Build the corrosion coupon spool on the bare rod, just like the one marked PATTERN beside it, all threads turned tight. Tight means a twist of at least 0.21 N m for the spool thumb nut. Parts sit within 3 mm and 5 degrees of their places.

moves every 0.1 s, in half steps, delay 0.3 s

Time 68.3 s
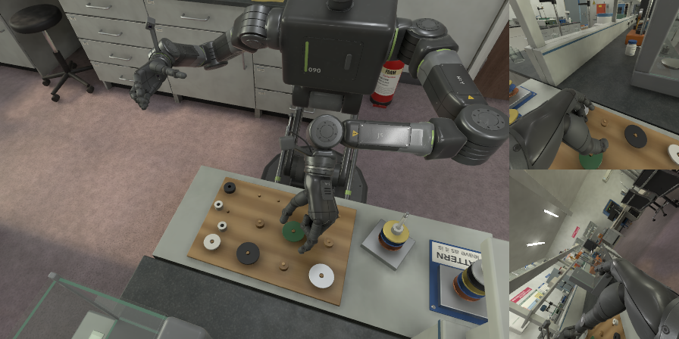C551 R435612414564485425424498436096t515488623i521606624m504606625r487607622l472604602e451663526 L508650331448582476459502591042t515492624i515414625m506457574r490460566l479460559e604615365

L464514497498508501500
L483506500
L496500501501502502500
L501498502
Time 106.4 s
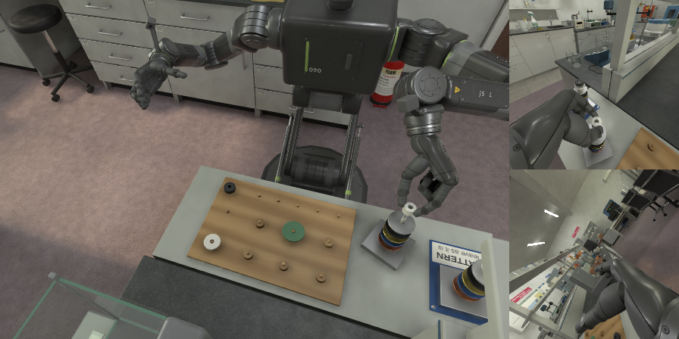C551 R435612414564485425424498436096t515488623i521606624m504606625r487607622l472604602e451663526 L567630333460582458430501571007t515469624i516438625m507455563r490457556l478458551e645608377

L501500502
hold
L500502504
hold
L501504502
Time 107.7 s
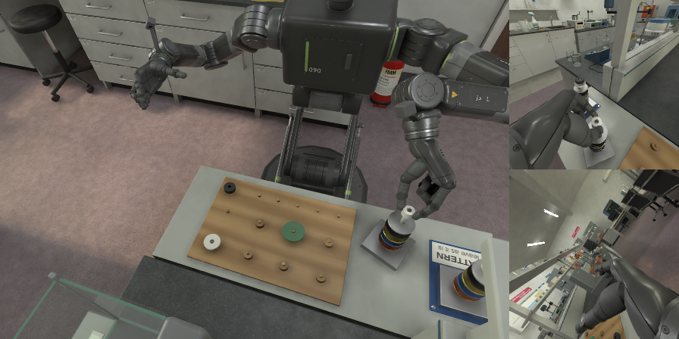C551 R435612414564485425424498436096t515488623i521606624m504606625r487607622l472604602e451663526 L567633334460582458430502571007t515469624i516438625m507455563r490457556l478458551e645609377

L501510502
L501524502
L503532501
L502530499t501492498i500507498
L502522499t500497499i500502499
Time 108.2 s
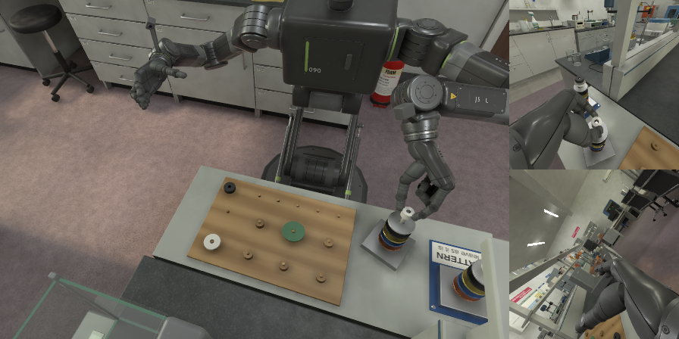C551 R435612414564485425424498436096t515488623i521606624m504606625r487607622l472604602e451663526 L567634334460582458430502571007t515469624i516438625m507455563r490457556l478458551e645610377

Lt500501500i500499500
L501502502t500502500i501499500
Lt500502500i501499500
Lt500502500i500498500
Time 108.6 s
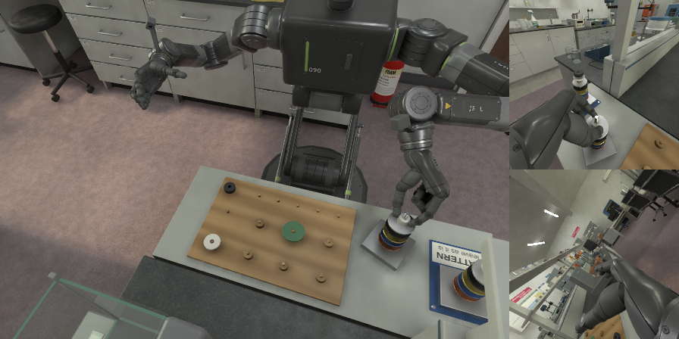C551 R435612414564485425424498436096t515488623i521606624m504606625r487607622l472604602e451663526 L567640334460582458429502571008t516469624i516437625m507455563r490457556l478458551e645613377

Lt500502500i500498500
Lt500503500m500501503r500501502l500501501
L502490499t500506500i499494500m500501506r500504503l500500503e503488501
L502476499t500511500i499489500r500501505l500501504
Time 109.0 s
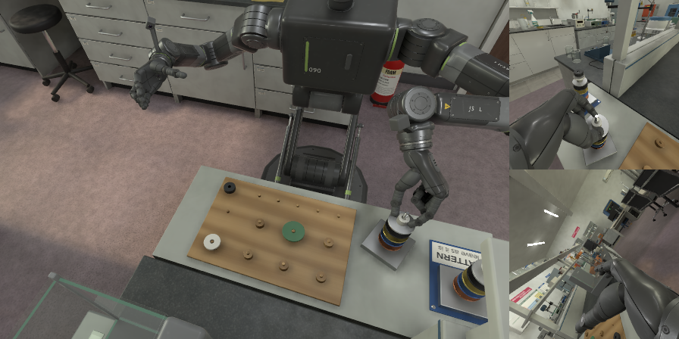C551 R435612414564485425424498436096t515488623i521606624m504606625r487607622l472604602e451663526 L567640334460582458429502571012t515472624i516435625m507455563r490457556l478458551e645613377

L496456500501502502500t500511500i499489500m500500506r500501503l501503504
L486438502503504501500m500500505r500499505l501502505
L461446500500508500500m500501505
L427480501500512500500r500499503
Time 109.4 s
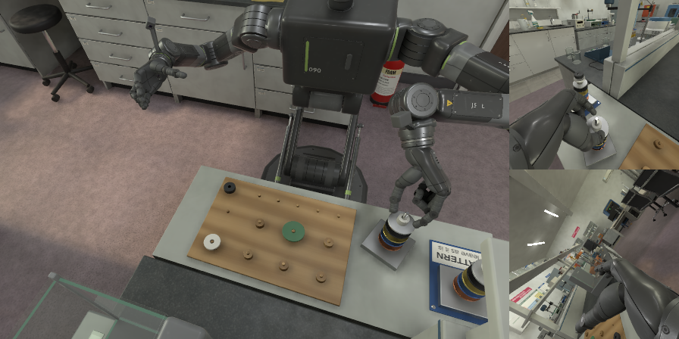C551 R435612414564485425424498436096t515488623i521606624m504606625r487607622l472604602e451663526 L567637334460582458430502571024t515480624i515426625m507456568r490459560l478459555e645611377

L406516501500516500500r500500502l500500501e428500466
L399530502500518500500e427506469
L402532503498518501500r500501501e431510474
L402532503499518503500r500501501e428514477
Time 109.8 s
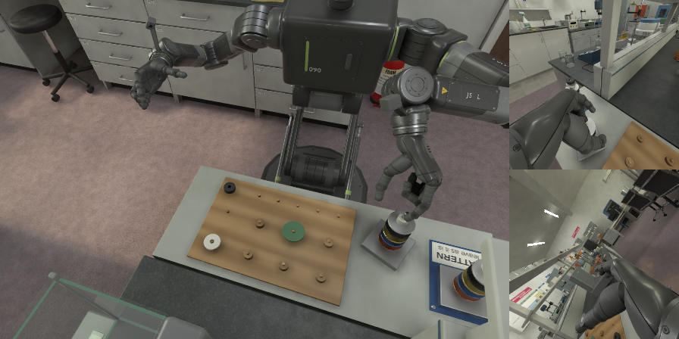C551 R436612414564485425424497436096t515488623i521606624m504606625r487607622l472604602e451663526 L556630334457582462435501576031t515485624i515422625m507457574r490459564l478461559e639608374

L402532503499518503500e428516482
L404532502501518502500e429516485
L405530504499518503500e426516489
L405530504498518501500e425518491
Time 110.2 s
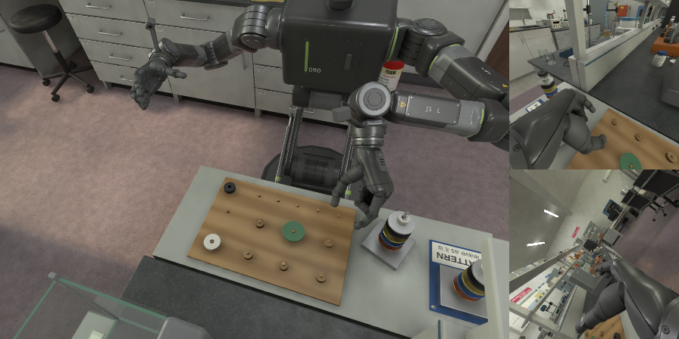C551 R435612414564485425424498436096t515488623i521606624m504606625r487607622l472604602e451663526 L535637335452582467445501583031t515486624i515422625m507457574r490460566l478461559e623610368

L404530502498518501500e425518496
L402530503499518503500e425516500
L403530505501518502500e426516504
L405530504501518502500e425516507
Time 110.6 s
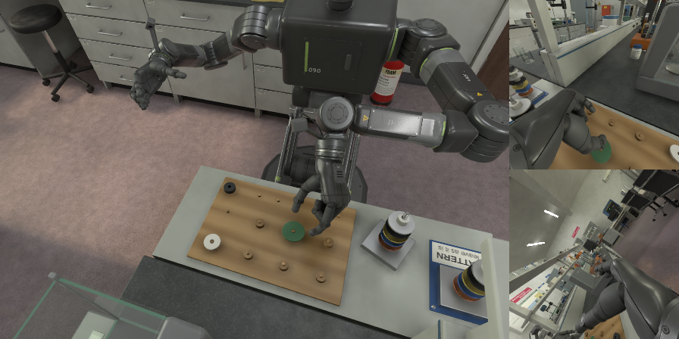C551 R435612414564485425424498436096t515488623i521606624m504606625r487607622l472604602e451663526 L514644335449582473456502590031t515486624i515422625m507457574r490460566l478461559e608613365

L406530501499516503500e426518510
L404532502499516503500e424518515
L408528502498516501500e428516518
L419524502498516501500e435514520
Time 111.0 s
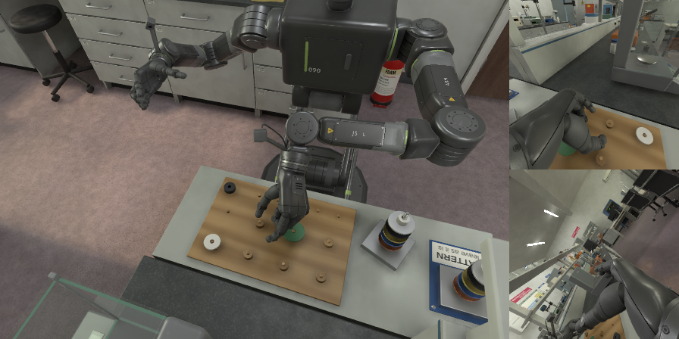C551 R435612414564485425424498436096t515488623i521606624m504606625r487607622l472604602e451663526 L493650336445581481468501595031t515486624i515422625m507457574r490460566l478461559e592616366

L438518501499512503500e451510518
L463510500501508502500
L483504500
hold
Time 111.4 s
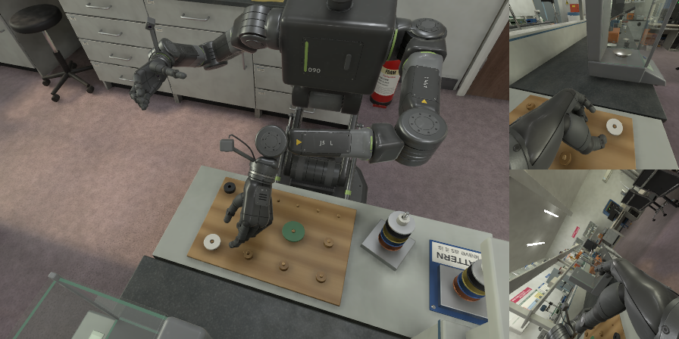C551 R435612414564485425424498436096t515488623i521606624m504606625r487607622l472604602e451662526 L474657337443581486479501598031t515486624i515422625m507457574r490460566l478461559e577620369

L501498502
L503498501
hold
hold
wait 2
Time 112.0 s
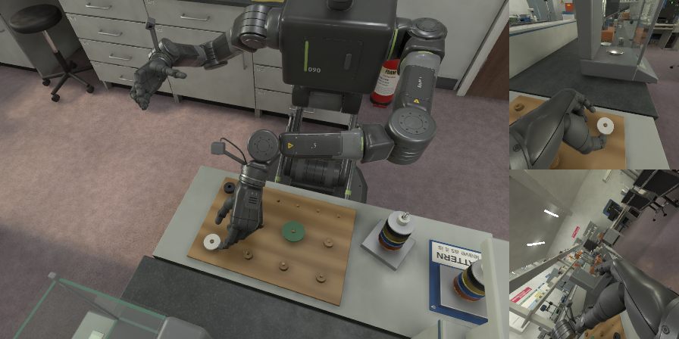C551 R435612414564485425424498436096t515488623i521606624m504606625r487607622l472604602e451662526 L470658337442581488481501598031t515486624i515422625m507457574r490460566l478461559e573621371

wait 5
L494502500498500501500
L484510498
L475522497
L476528495t500497500i500502500
L486528497t500491500i500508500
L496522500t500499500i500503500
L501512502t500495500i500505500m500500499r500500499l501500499
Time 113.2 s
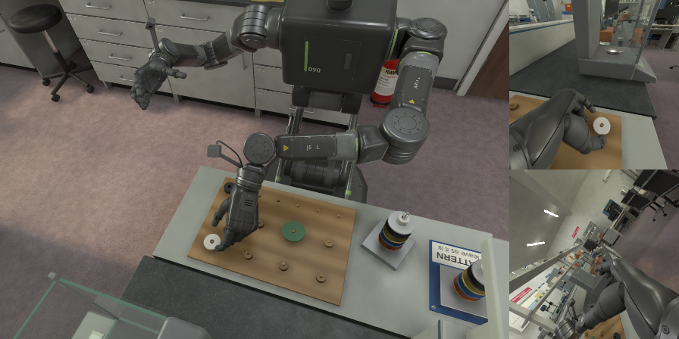C551 R435612414564485425424498436096t515488623i521606624m504606625r487607622l472604602e451662526 L467661336442581488481501598031t515486624i515422625m507457574r490460566l478461559e570622373

Lt500493499i501506499m500500497r500500497l501499497
hold
Lt501493499i501507499m500500497r500500497l501500497
Lm500500497r500500497l500500498
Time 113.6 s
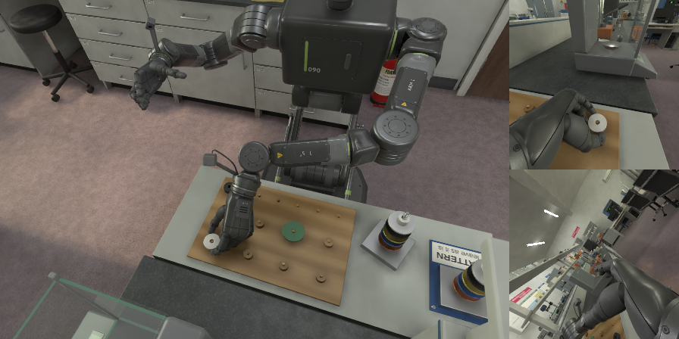C551 R435612414564485425424498436096t515488623i521606624m504606625r487607622l472604602e451662526 L465666336442581488481502598024t515481624i515427625m507457574r490460566l478461559e567625374

Lm500500497l500500498
Lt500493499m500500497r500500497l500500498
Lm500500497l500499498
hold
L502488499t501493499m500500497r500499498l500499498
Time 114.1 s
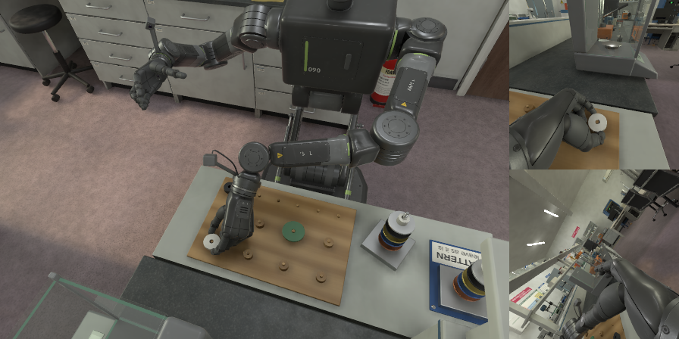C551 R435612414564485425424498436096t515488623i521606624m504606625r487607622l472604602e451662526 L465666336442581488481502598022t515479624i515428625m507457568r490460561l479460554e567625374

L503472501
L522454500500496500500e515474490
L556444501500490500500m500499499r499499499e542468476
L586446500500486500500e566470471
L603454499500484500500e579478470
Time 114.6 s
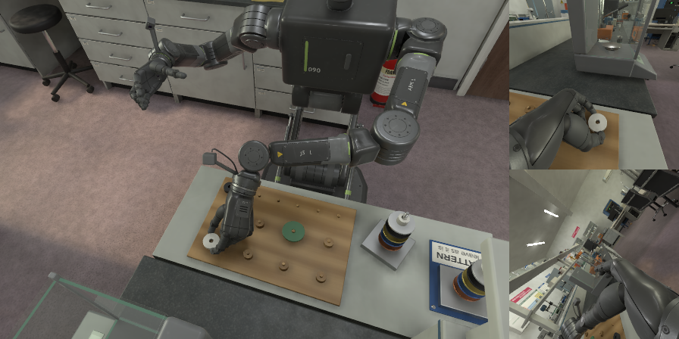C551 R435612414564485425424498436096t515488623i521606624m504606625r487607622l472604602e451662526 L465664336442581488481502598021t515479624i515428625m507457564r490459558l478459552e567624374

L610458499500482500500e583482475
L612462500500482500500e582484480
L610460501500482500500e581482487
L610462501502482499500e581482491
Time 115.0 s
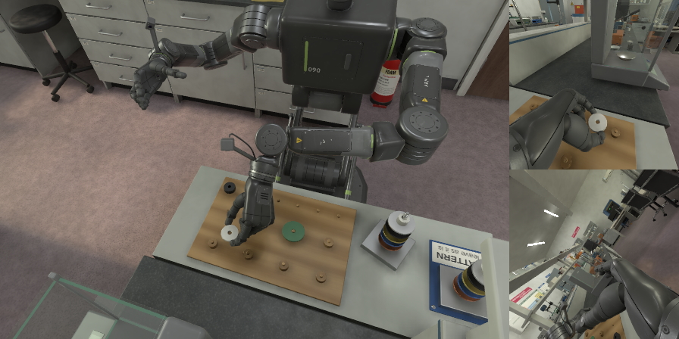C551 R435612414564485425424498436096t515488623i521606624m504606625r487607622l472604602e451662526 L480653335443580482472502596022t515479624i515428625m507456563r490458557l478459551e580618369

L612462500502482499500e580482496
L612464500500482500500e582482499
L612462500500482500500e581482504
L612462500500482500500e581482508
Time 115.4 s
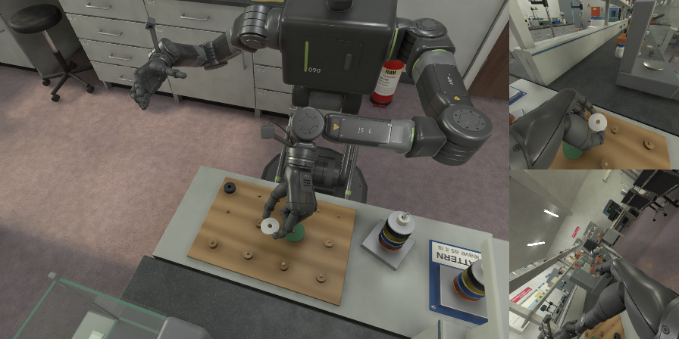C551 R435612414564485425424498436096t515488623i521606624m504606625r487607622l472604602e451662526 L502646335446580475460502592022t515479624i515428625m507456563r490458557l478459551e597615366

L611462498502480499500e581484513
L611462498502480499500e580484517
L611462498500482500500e583484523
L612466500499482498500e584490526
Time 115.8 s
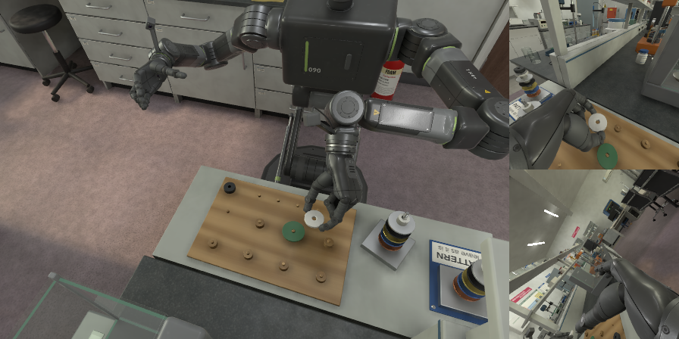C551 R435612414564485425424498436096t515488623i521606624m504606625r487607622l472604602e451663526 L525638334449580468449502586022t515479624i515428625m507456563r490458557l478459551e614611366

L608476500499482498500e579492531
L603494499502482499500e576500534
L584508499502486499500e562506531
L560514499500490500500
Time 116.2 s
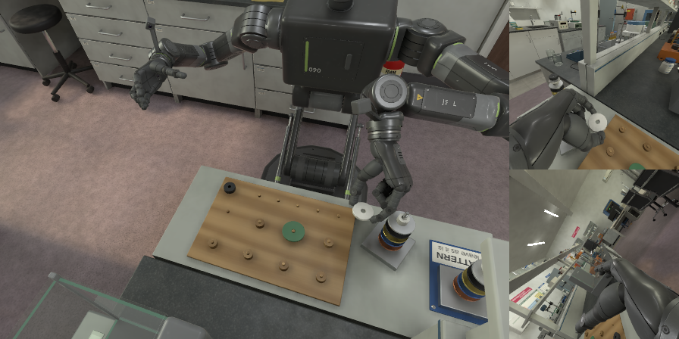C551 R435612414564485425424498436096t515488623i521606624m504606625r487607622l472604602e451663526 L548631334454580462438502579022t515479624i515428625m507456563r490458557l478459551e631608371

L534512499500494500500
hold
hold
L500498500
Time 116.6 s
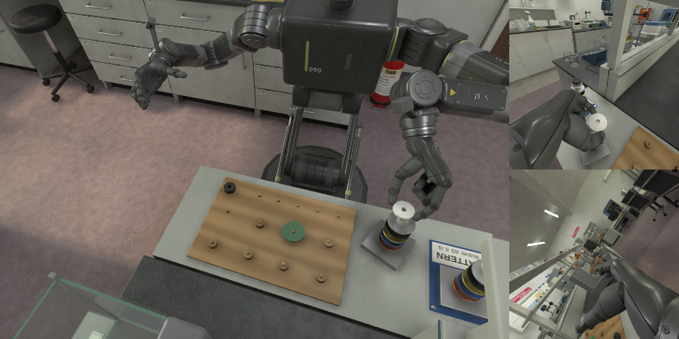C551 R436612414564485425424497436096t515488623i521606624m504606625r487607622l472604602e451663526 L566631334458580458430502572022t515479624i515428625m507456563r490458557l478459551e645609377

hold
hold
L503502503
L505504502
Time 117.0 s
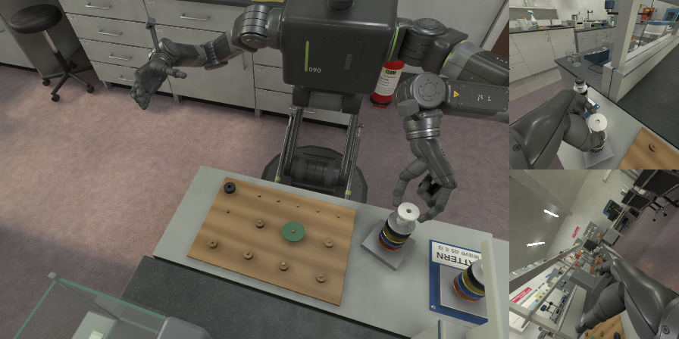C551 R435612414564485425424498436096t515488623i521606624m504606625r487607622l472604602e451663526 L567632334459580457430502571022t515479624i515428625m507456563r490458557l478459551e646610378

L505504502
L503504501
hold
L500502500
hold
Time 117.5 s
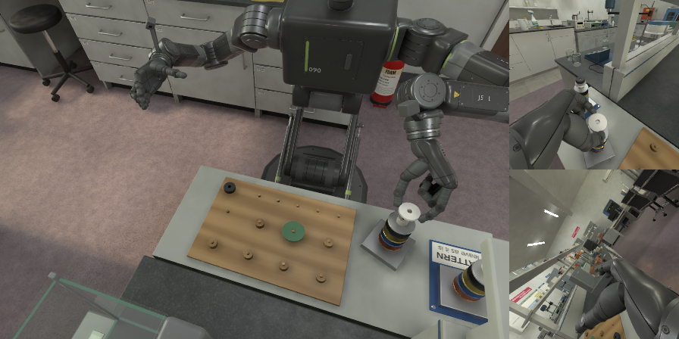C551 R435612414564485425424498436096t515488623i521606624m504606625r487607622l472604602e451663526 L568633334459580457430502571022t515479624i515428625m507456563r490458557l478459551e646610378

hold
L500500500
L500502500
Lt502493499i500507499r500499500
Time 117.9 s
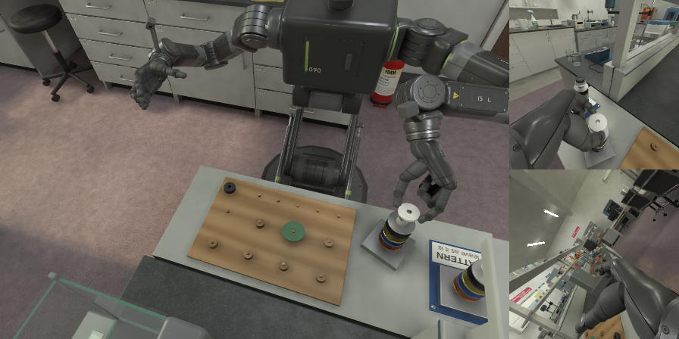C551 R435612414564485425424498436096t515488623i521606624m504606625r487607622l472604602e451663526 L568633334459580457430502571022t515479624i515428625m507456563r490458557l478459551e646610378

L503502501
L503504501
L502506499
hold
hold
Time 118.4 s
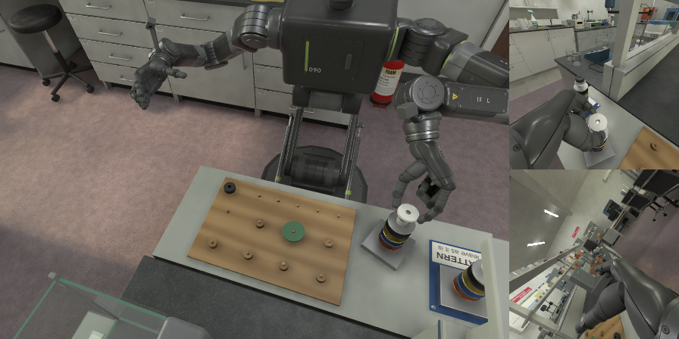C551 R435612414564485425424498436096t515488623i521606624m504606625r487607622l472604602e451663526 L568634334459580457430502571022t516479624i515428625m507456563r490458557l478459551e646611378

Lt500496499i501504499m500500501l500500501
Lm500500502r500500501
Lt499495499
Lr500500501l501500501
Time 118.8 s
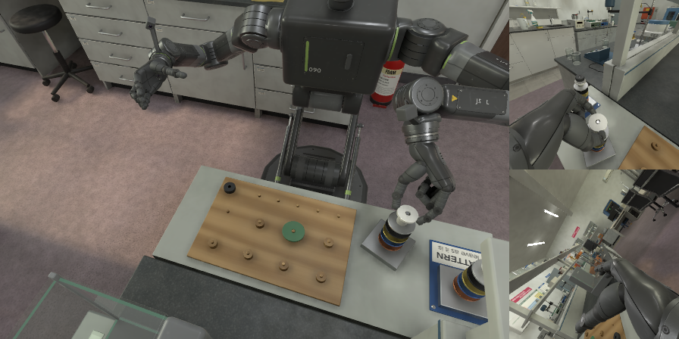C551 R435612414564485425424498436096t515488623i521606624m504606625r487607622l472604602e451663526 L568635334459580457430502571022t517479624i515428625m507456563r490458557l478459551e647611378

hold
hold
L500500500
hold
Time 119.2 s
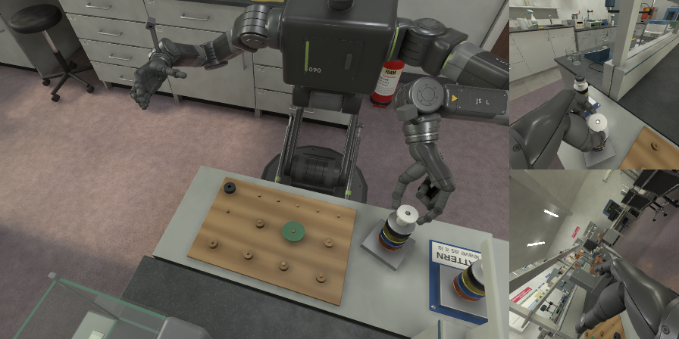C551 R435612414564485425424498436096t515488623i521606624m504606625r487607622l472604602e451663526 L568635334459580457430502571022t516479624i515428625m507456565r490458558l478459552e647611378

hold
hold
L501504502
L501510502
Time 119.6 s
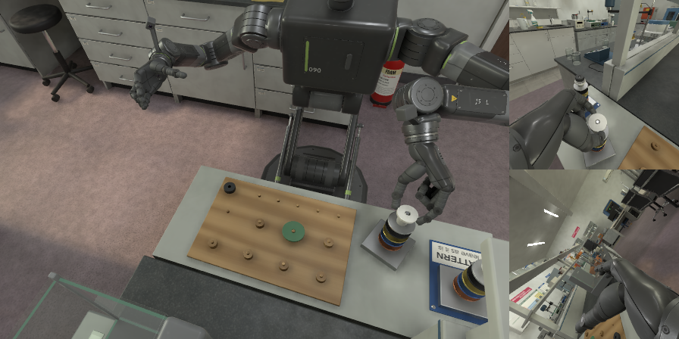C551 R435612414564485425424498436096t515488623i521606624m504606625r487607622l472604602e451663526 L568635334459580457430502571022t515479624i515428625m507456565r490458558l479459553e646611378

L502512499
L502512499t500497500i500503500m500500501
L502510499t500499500i500501500
L503506501t500501500i500499500m500500499
Lt500501500i500499500m500500499
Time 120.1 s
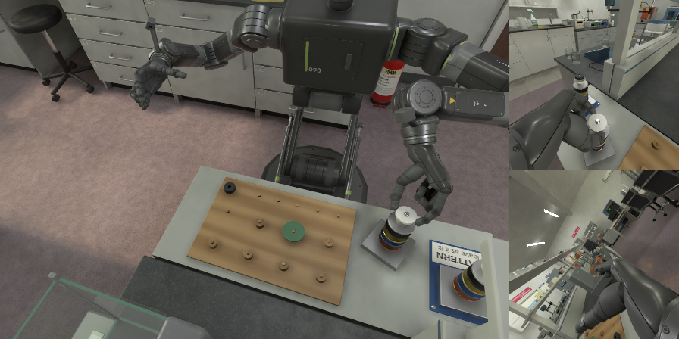C551 R435612414564485425424498436096t515488623i521606624m504606625r487607622l472604602e451663526 L568637334459580457430502571022t515479624i515428625m507456565r490458558l479459553e647612378

Lt500502500i500498500
L500500500t500503500i500498500
Li500498500m500500501
Lt500502500i500498500m500501504r500500502l500501502
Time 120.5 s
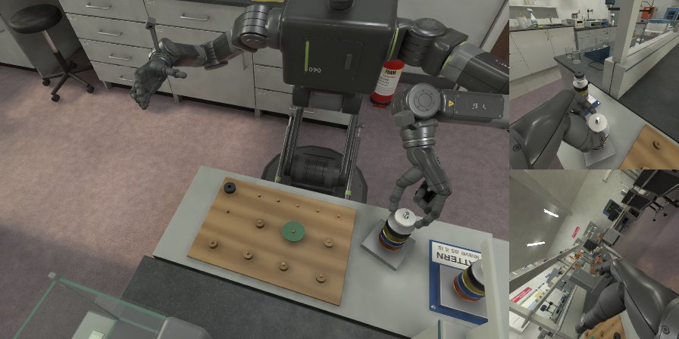C551 R435612414564485425424498436096t515488623i521606624m504606625r487607622l472604602e451663526 L568638334459580457430502571024t515480624i515427625m507456565r490458558l479459553e647613378

L502490499i500498500m500500506l500500503
L502474499t500501500m500500506r500503504l500501505
L493454505m500500505r500502504
L480438510r500501504l501501503e472468485
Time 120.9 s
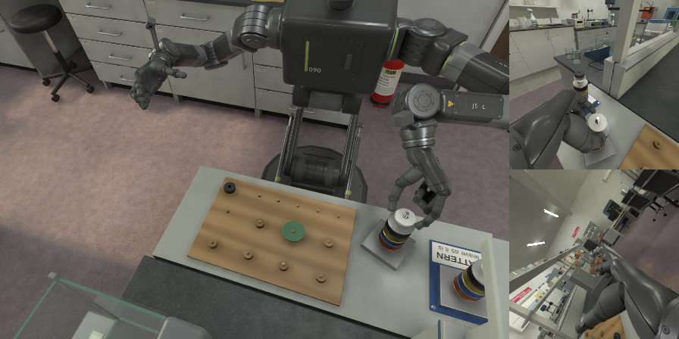C551 R435612414564485425424498436096t515488623i521606624m504606625r487607622l472604602e451663526 L568638334459580457430502571028t515483624i515424625m507456567r490458559l479459553e647613378

L471442514r500500502l500500501e465464482
L468458513r500500502l500500501
L476478510l500501501
L490492506i500499500
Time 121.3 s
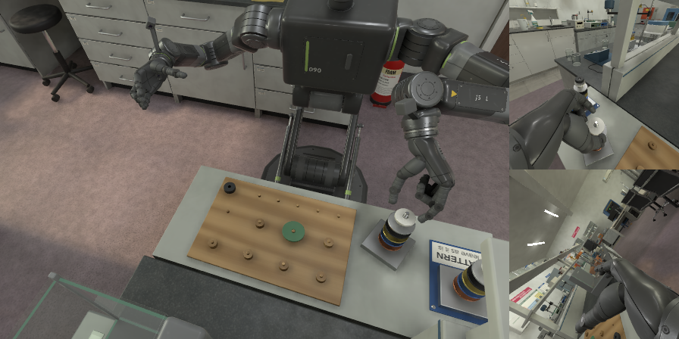C551 R436612414564485425424498436096t515488623i521606624m504606625r487607622l472604602e451663526 L566630335459580457430502571029t515484624i515423625m507456573r490460564l478460558e644609377

hold
hold
hold
hold
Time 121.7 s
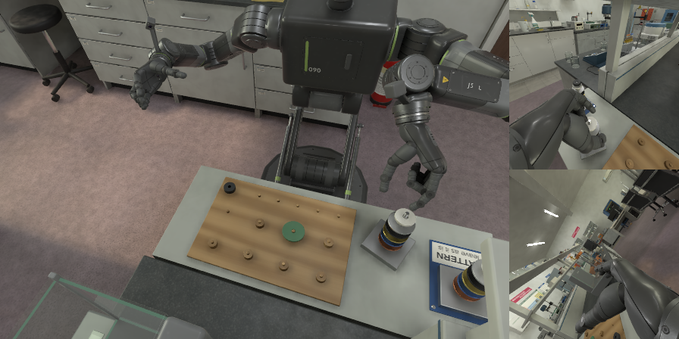C551 R435612414564485425424498436096t515488623i521606624m504606625r487607622l472604602e451663526 L561625337459581457430502571029t515484624i515423625m507456574r490460566l478461560e639606374

Lt500503501i501496501m499500505
Lt500512502i503487502m498495523
Lt500521501i505480501m498472544
Lt500523498i507480498m501448543
Lt500516497i504487497m503448525
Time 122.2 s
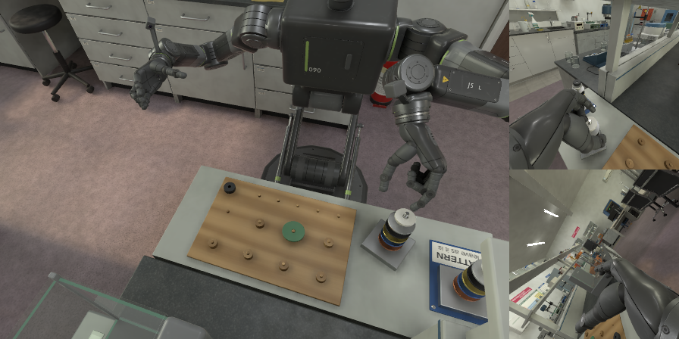C551 R435612414564485425424498436096t515488623i521606624m504606625r487607622l472604602e451663526 L561625337459580457430502571033t515486625i515419626m506457577r490460566l478461560e639606374

Li503494498m501464506
Lm500483500
hold
L498500501t500498501i501501500m500504500
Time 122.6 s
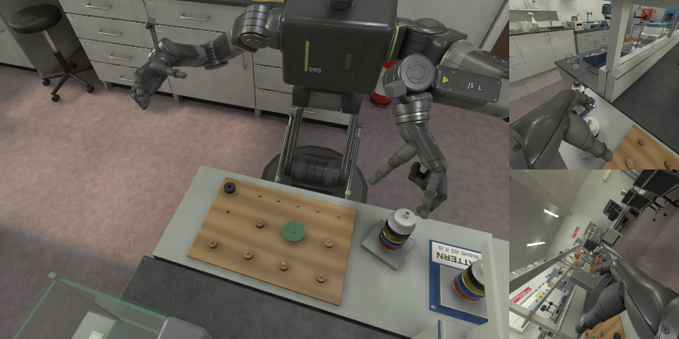C551 R435612414564485425424498436096t515488623i521606624m504606625r487607622l472604602e451663526 L561625337459580457430502571094t515510624i522399626m507405626r490460566l478461560e639606374

L487504505500506496500t500492501i501507500m500512500
L472510511501512493500t500489501i500509500m500512500e483482494
L450516520502522488500t500487501i500507499m500512500e472474490
L431520528501528487500i500508499m500512500e455480484
